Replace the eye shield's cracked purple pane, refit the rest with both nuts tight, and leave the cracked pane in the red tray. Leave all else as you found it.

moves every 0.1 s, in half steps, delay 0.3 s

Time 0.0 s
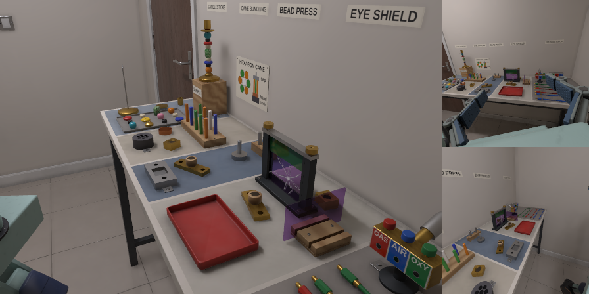C524 R412541324581507558558478422138e309519355

hold
B504500500
B516500500
B531500500
B544500500
B553500501
B557500501
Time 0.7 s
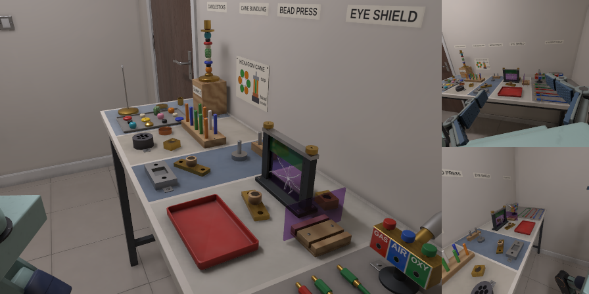C524 R416541324581506558558477422138e311519355

B557500500
B551500500
B541500500
B528500500
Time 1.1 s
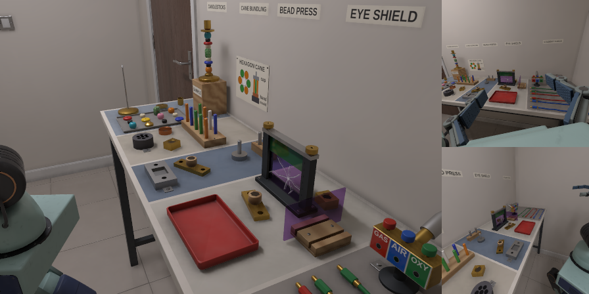C524 R440541324581507559558478422138e333519355

B512500500
hold
hold
R500498500 B501500500
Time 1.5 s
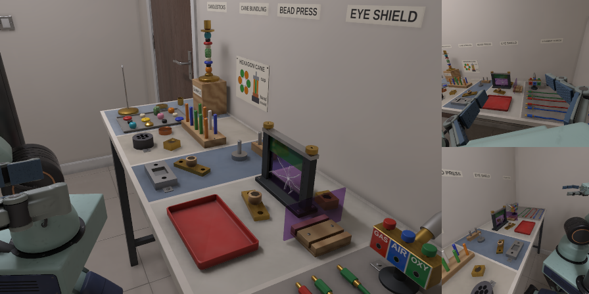C524 R456541325581507559559478422138e352519355

R502488501e500488500
R502474501e500472500
R500460500e500460500
R500450500e502454501
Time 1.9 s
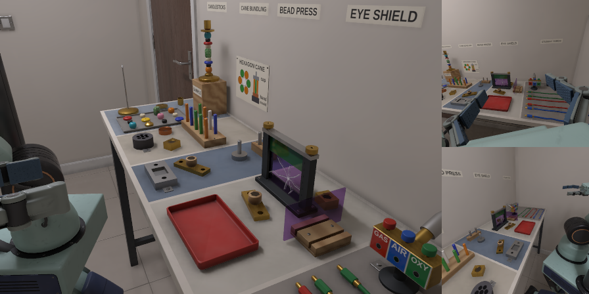C524 R456541325581506559558478422138e352519356

R500446500e503452503
R500454500e502456501
R500460500e500460500
R500460500e498462499
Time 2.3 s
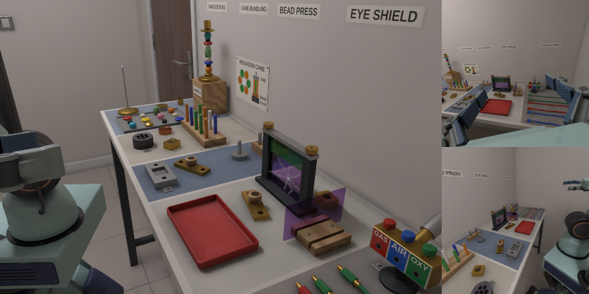C524 R456531325581507559558478422138e353511356

R500460500e498462499
R500462500e501460498
R500466500e500460497
R500476500e498466496
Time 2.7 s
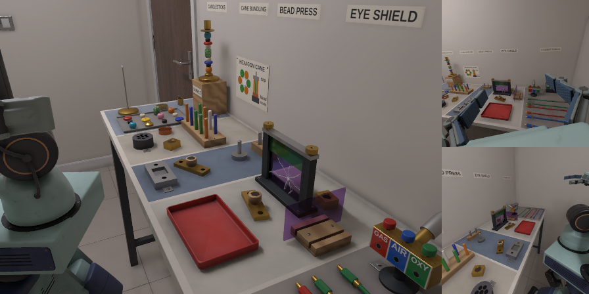C524 R456522325581507559558478422138e353501356

hold
hold
hold
hold
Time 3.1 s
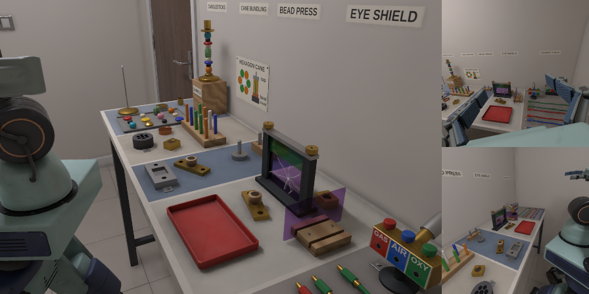C524 R456515325581507559558478422138e353493356

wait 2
R505502507499498504500
R518506519497496510500e506494499
R535514539495492519500e511490499
R548524555493490528500e520484501
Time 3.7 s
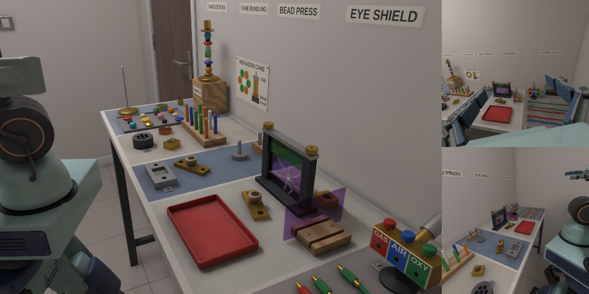C524 R456515325581507559558478422138e353493356

R557532569488488537500e527478501
R563540582480488543500e533474504
R565550591475490547500e538470507
R565556594468494546500e541468513
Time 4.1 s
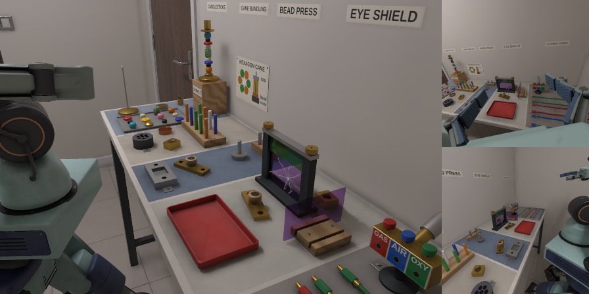C524 R463519332576519562565484426138e356490356

R563556594460496543500e543466514
R561552590454498535500e543468517
R559546589449500525500e542468521
R558538588447502514500e541470526
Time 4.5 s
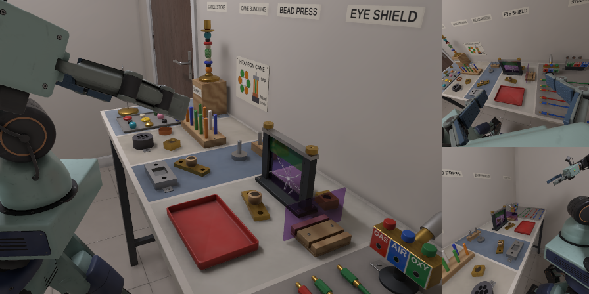C524 R477529351558554561574495433138e364484357

R556526589449500503500e538472526
R554516592454496493500e537476525
R550510597462494487500e532480524
R543504596468492482500e526484521
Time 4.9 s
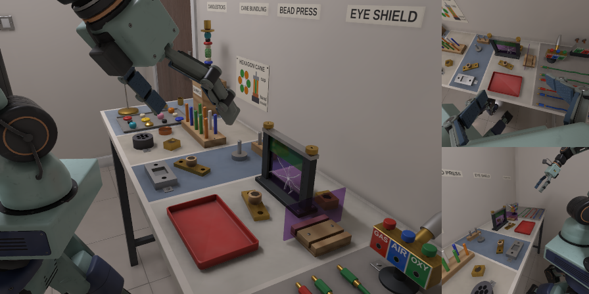C524 R490539371544583535576487437138e374477361

R533500593475488480500e522486518
R522498584484486482500e516490515
R513500570489488486500e511494512
R507500552493492489500e508496506
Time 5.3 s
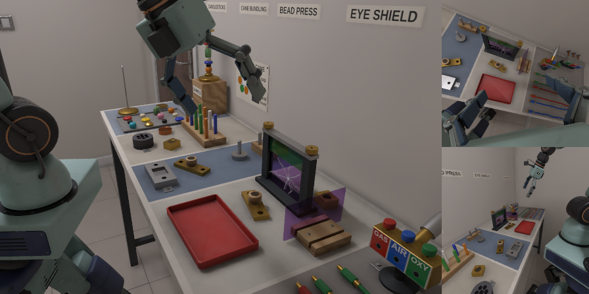C524 R501542391549586510577463447138e382472367

R503500531498494493500
hold
R500500500
R500500500
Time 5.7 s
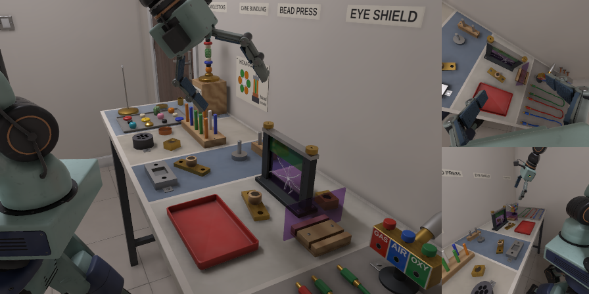C524 R505542407558582506576449458138e385470370

hold
R502500501502500501460
R507504511502506507460
R514508524506512512460
